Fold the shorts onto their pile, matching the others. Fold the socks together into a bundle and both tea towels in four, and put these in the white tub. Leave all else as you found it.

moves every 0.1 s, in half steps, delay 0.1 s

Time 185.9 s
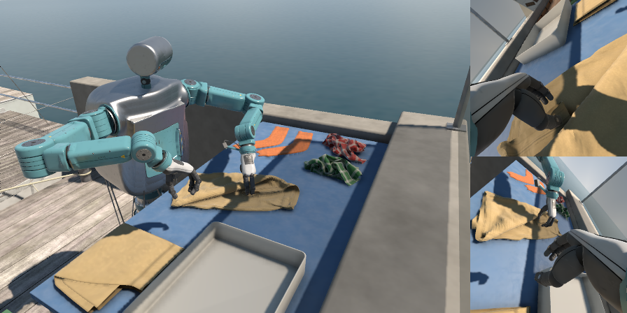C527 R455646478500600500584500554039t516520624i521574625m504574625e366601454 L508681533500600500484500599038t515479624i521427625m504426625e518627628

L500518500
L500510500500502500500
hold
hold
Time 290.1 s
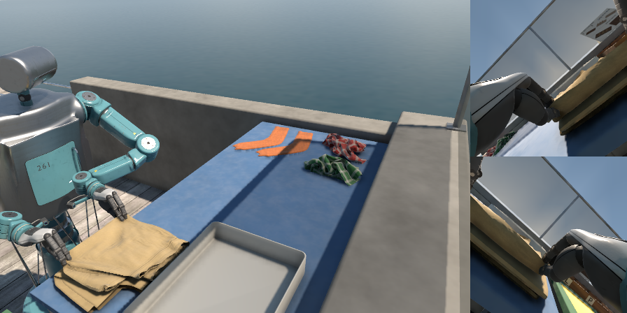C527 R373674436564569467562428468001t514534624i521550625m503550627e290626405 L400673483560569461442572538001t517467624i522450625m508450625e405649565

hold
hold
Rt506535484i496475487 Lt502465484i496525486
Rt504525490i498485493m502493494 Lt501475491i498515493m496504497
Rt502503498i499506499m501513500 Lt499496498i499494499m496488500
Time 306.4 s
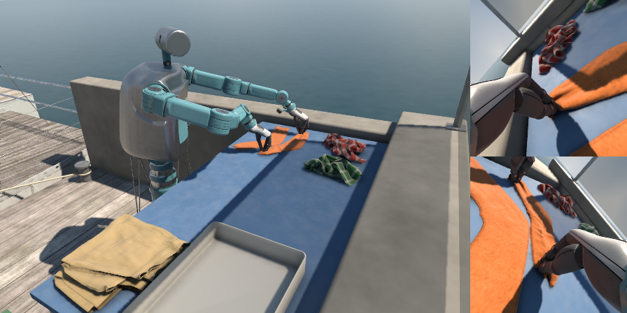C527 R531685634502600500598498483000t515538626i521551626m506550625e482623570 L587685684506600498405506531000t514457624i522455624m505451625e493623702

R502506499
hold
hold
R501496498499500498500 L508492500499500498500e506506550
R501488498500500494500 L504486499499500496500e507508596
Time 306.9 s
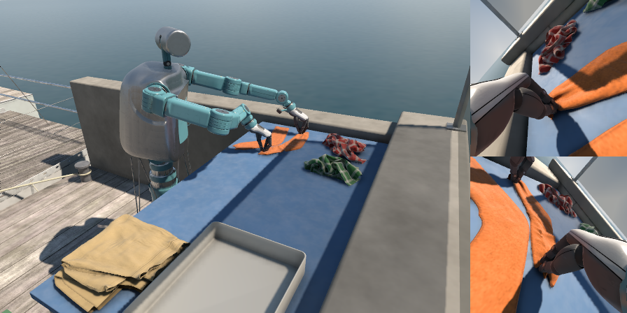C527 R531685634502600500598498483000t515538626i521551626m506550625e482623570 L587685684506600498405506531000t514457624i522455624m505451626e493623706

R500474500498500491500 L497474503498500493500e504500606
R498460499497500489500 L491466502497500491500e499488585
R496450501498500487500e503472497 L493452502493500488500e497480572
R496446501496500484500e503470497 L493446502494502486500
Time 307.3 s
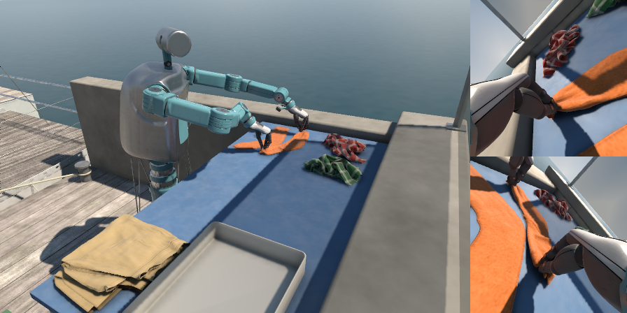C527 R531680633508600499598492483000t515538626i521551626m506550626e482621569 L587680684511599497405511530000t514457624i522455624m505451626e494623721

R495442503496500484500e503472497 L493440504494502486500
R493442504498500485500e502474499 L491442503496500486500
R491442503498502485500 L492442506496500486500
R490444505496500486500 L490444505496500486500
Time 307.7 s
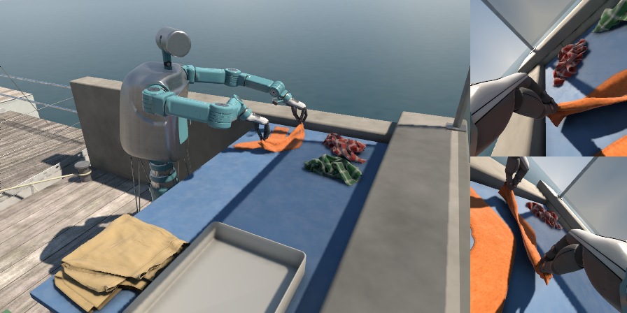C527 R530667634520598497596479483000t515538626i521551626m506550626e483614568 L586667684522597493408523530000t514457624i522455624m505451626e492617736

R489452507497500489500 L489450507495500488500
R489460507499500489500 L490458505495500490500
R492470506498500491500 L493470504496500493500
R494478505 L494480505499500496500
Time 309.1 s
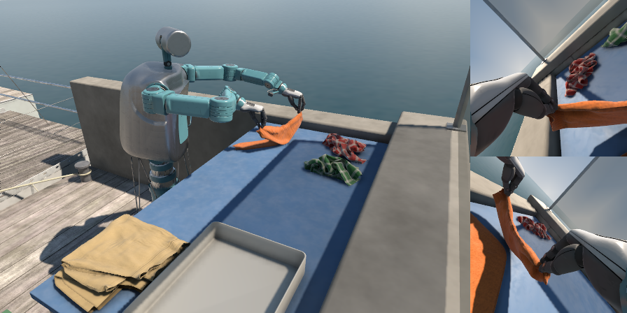C527 R528654636531595495594469483000t515538626i521551626m506550626e484610569 L583654686532594490410533529000t513455623i522455624m503451626e489614743

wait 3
R498500501 L497502503499500498500
R493500504 L492502506
R486502511e503496509 L487502509
R484504512 L482504511501500498500
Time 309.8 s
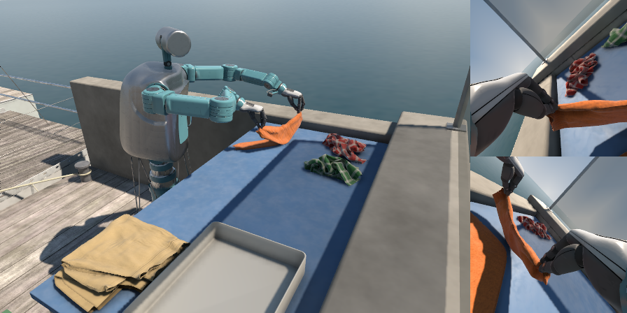C527 R527655636531595495594469483000t515538626i521551626m506550626e484610570 L582655687533594489411534529000t513455623i522455624m503451626e488615746

R479504515 L478506516499500498500
R476506518 L476508518499500498500
R473510519501500498500 L473510519499500496500
R471514521 L469514520499500496500
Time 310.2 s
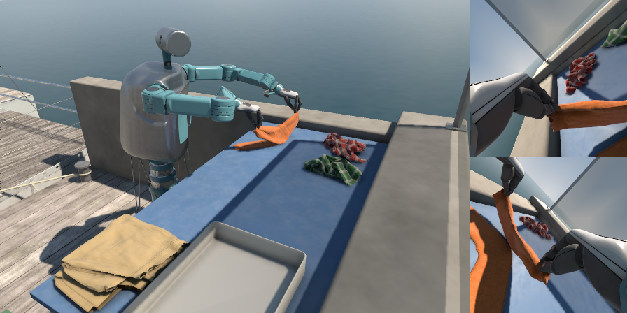C527 R523655639531595495594469483000t515538626i521551626m506550626e485610573 L578656690534593489411536529000t513455623i522455624m503451626e486616750

R473516521 L469518520
R473518519 L471520521499500498500
R476524518e505512525 L473526519499502498500
R476528518e505514526 L474530517499502498500
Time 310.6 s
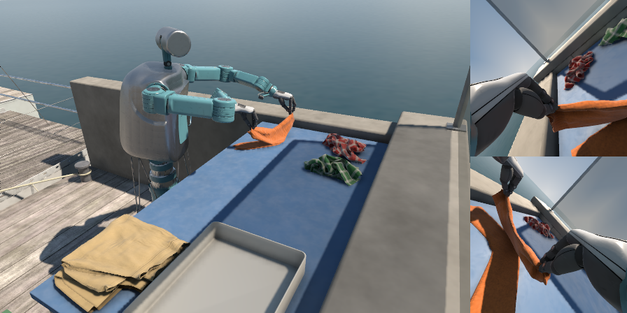C527 R516659644532595495593468483000t515538626i521551626m506550626e486614578 L571660694537592488412539528000t513455623i522455624m503451626e480620759

R478532518e503520526 L476532516499500498500
R478534516e499526523 L478534516
R480534513e498526520 L479534515499500498500
R480534513499500502500e498524520 L479534515
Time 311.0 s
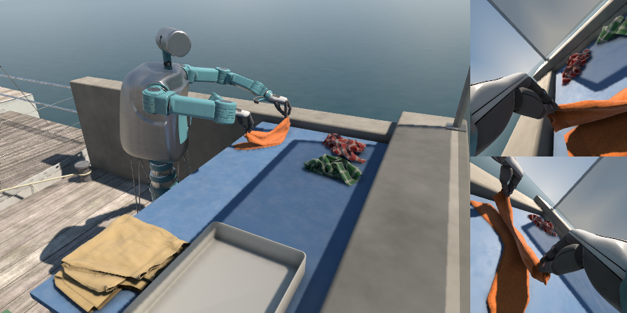C527 R512665647532595495593468483000t515538626i521551626m506550626e486618582 L567666697538591487413540529000t513455623i522455624m503451626e476623762

R481534513e499520518 L480534513
R481534513501500504500e499520518 L481534513
R484536512 L482536511
R486536511501500504500 L484538512
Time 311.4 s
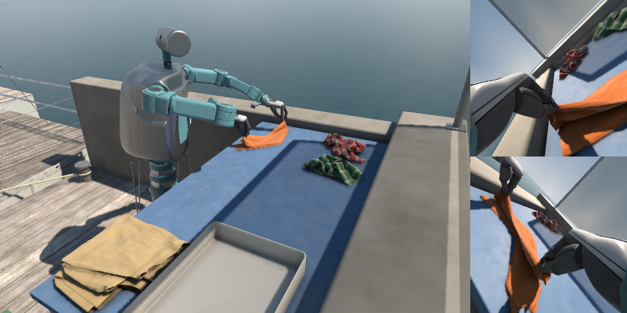C527 R507674650530595495594470483000t515538626i521551626m506550626e486624587 L562674700539591487414541529000t513455623i522455624m503451626e472628766

R489534509501500504500 L488534511501500502500
R491528508501500504500 L491530508
R494526505 L494526505501500504500
R495522503501500502500 L495522503e501500498
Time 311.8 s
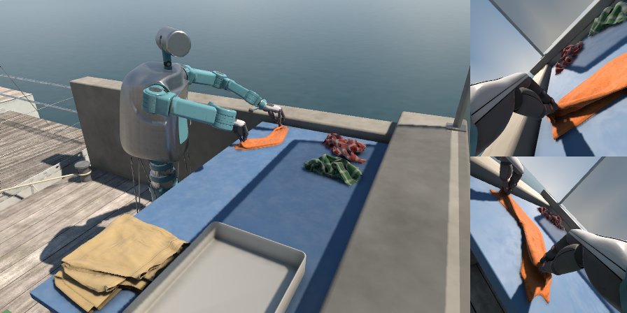C527 R505680652527596495595472483000t515538626i521551626m506550626e485627588 L560680702538592487413540529000t513455623i522455624m503451626e470630766

R498516501501500502500 L495516503501500502500
R499510502501500502500 L498510501
R500506500
hold
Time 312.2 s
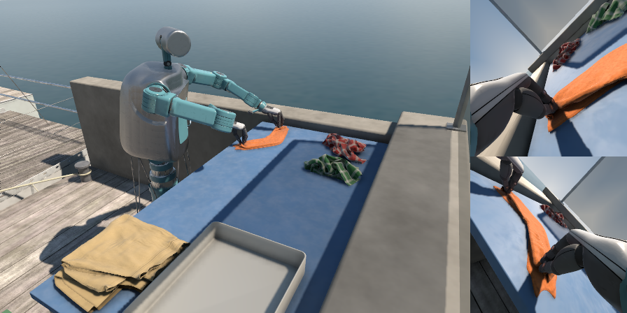C527 R504683652525597496595474483000t515538626i521551626m506550626e484629589 L559684703536592488412538529000t513455623i522455624m503451626e470631766

hold
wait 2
Rt505541479i497474486m499488493 Lt507468483m503513493
Rt503528487i498485493m498496496 Lt505481490i498509495m502504496
Rt501501497i500506499m499513500 L500502500t503506499i500490501m501487500
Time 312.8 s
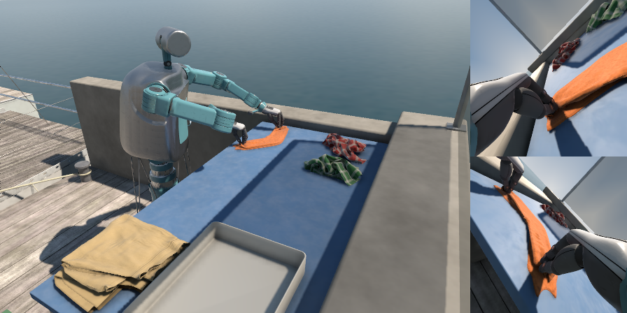C527 R504684652525597496595474483000t515539626i521552626m503548624e484629589 L559684703536592488412538529000t513454623i522455624m502451626e470631766

Rt501479499i501520500m501522501 Lt502524502i500472502m501478500
Rt502475499i503523499m501521501 Lt502527502i500474501m501475500
Ri502521499m501517500 Lt501524501i499480500
Rt500491499i500509499m501509500 Lm501493500
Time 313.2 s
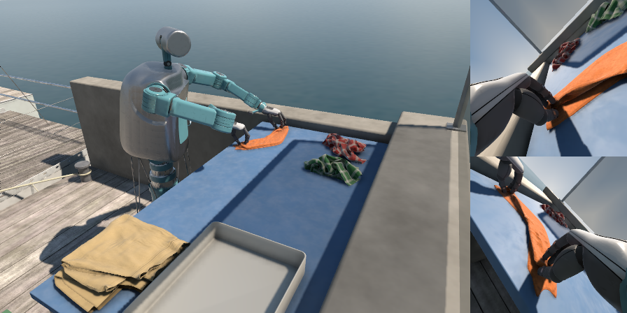C527 R504684652525597496595474483034t515521625i521572626m504570625e484629589 L559684703537592488412539529029t515472624i522429626m504428625e470631766

Rt500497500i500502500 L499504502t500512500m500499500
Lt500511501m500501500
hold
Ri500499500 Lt500510501
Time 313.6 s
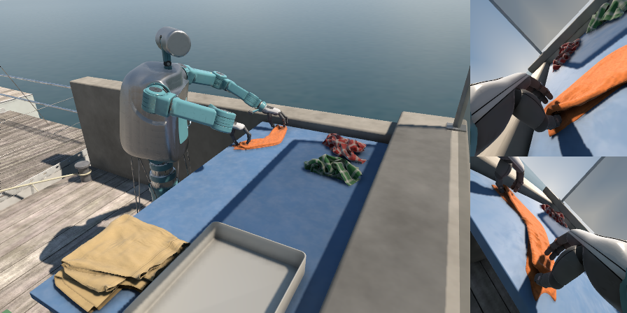C527 R504684652525597496595474483044t515517624i521577625m504576625e484629589 L559683703537592488412539529040t515480623i521425625m504424625e470630766

hold
Rt499499500
hold
hold
Lt500509501
hold
Rt500499501
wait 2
R500500500 Lt500508501
R498494501499496502500 L497502503501500502500
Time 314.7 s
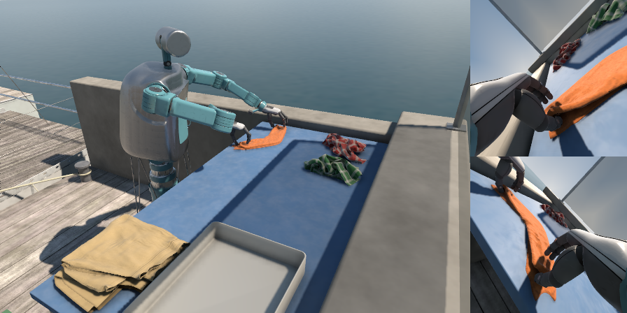C527 R504683652525597496595475483043t515518625i521576625m504576625e484629589 L559683703537592488412539529042t515482624i521425625m504425625e470630766

R498486501499492504500t499499500 L494494505501498504500
R496476499501488504500 L494482505503498505500
R495472496500484506500t500500499e505472476 L495468503503500505500t500503501
R493472494500482508500e504466472 L498456499501500504500t500496500
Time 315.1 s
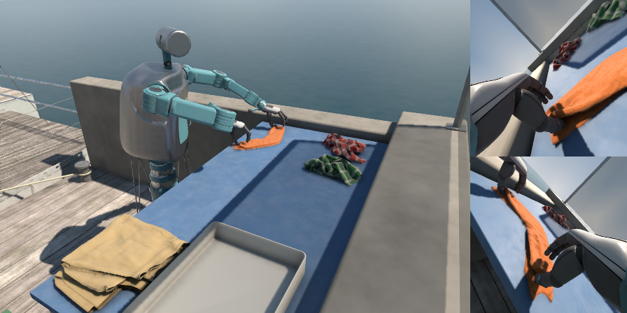C527 R503680652523597498597477489044t515517625i521576625m504576625e485626585 L558680704534593489411536529049t515489625i521425625m504425625e471627767

R496474493500482508500 L501452498t500493499
R496478493500482508500 L505448497500500500500t500493499
R495480490500482508500 L508448494499500498500
R497482489500482508500t500501500 L511448491
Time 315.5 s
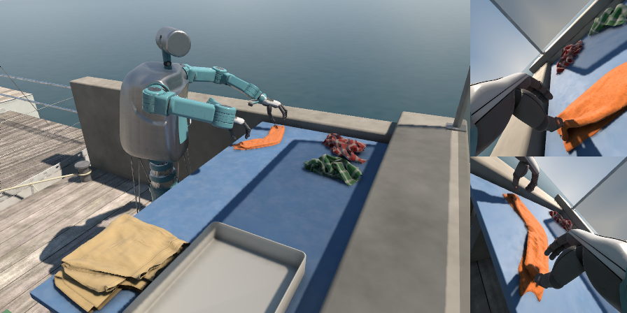C527 R502675651517599500599483503044t515517624i521576625m504576625e485620578 L559670703533594489411535529043t515483624i521425625m504425625e471622768

R495484488500482508500 L514450489
R495486490500482508500 L519450485501500498500
R495490490500482508500 L524452484e519476487
R495494490500484506500 L524456484499500498500e519476485
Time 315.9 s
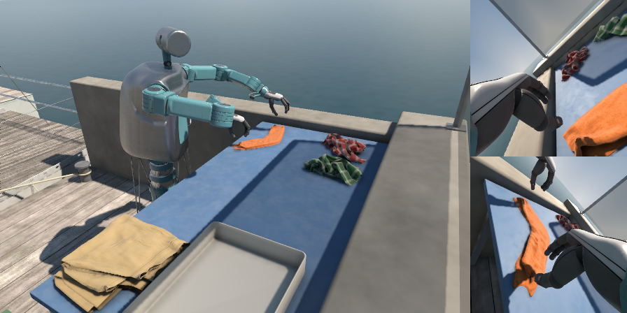C527 R501671648511599501598489516044t515518624i521576625m504576625e484616571 L562659701534593489411536529042t515482624i521425625m504425625e475617766

R497496491500486506500 L519466485
R498498493499490504500 L516474488
R497500495499494504500 L514482489
R499500496499496502500 L508492494
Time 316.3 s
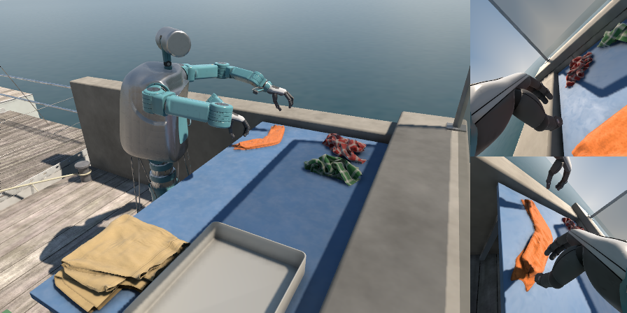C527 R500671647508600502597492524043t515518624i521576625m504576625e482615567 L566653698535593489411537528042t515482624i521425625m504425625e477615764

L502498499
hold
hold
R499510504t500498500i500502500m500502500 L500500500
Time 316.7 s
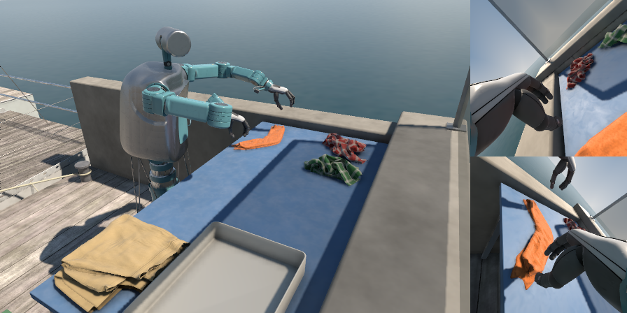C527 R500671646507600501596493526043t515518624i521576625m504576625e482615566 L567651697535593489411537528042t515482624i521425625m504425625e478614763

R496522505501498498500e502508509
R496534507
R496542505501496498500
R497548503502496499500
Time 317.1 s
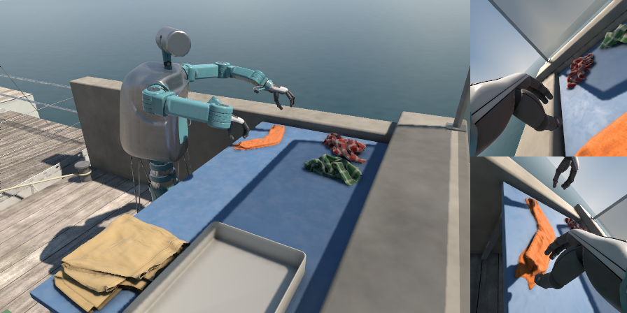C527 R499675647508600502596492527047t515516624i521578625m504578625e482617567 L567651697535593489411537528042t515482624i521425625m504425625e478614763

R500546500
R501538498
R500528500
R500516500
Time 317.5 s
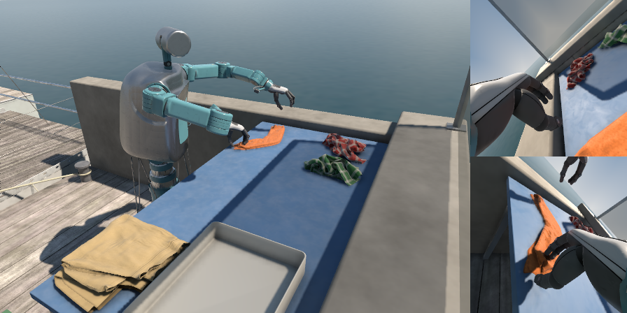C527 R499684648508600503595491529047t515516624i521578625m504578625e481623567 L567651697535593489411537528042t515482624i521425625m504425625e478614763

hold
hold
R502506501t501503500i500498500m500498500
R504506501t501505500i500495500m500496500
R506506502m500496500
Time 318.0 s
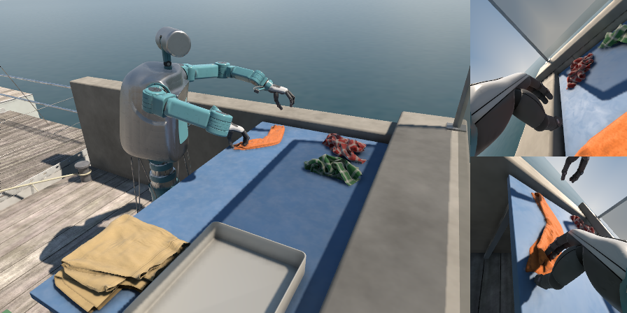C527 R499685648508600503595492529047t514516624i521578625m504578625e481624567 L567651697535593489411537528042t515482624i521425625m504425625e478614763

R506506500i500495500m500496500
R506506500i500496500m500496500e503496505
R506506500i500496500m500496500
R508506502t501500500i500496500m500496500
